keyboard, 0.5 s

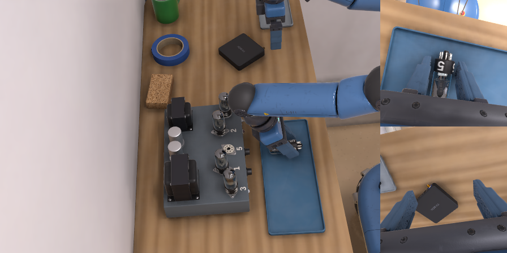R 104 1100 1177, 0 100 0, 2 0 -100, 94. L 117 1191 858, 49 87 2, 4 0 -100, 42. Camera 1217, -9 78 62, 99 11 0

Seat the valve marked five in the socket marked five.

L> x42
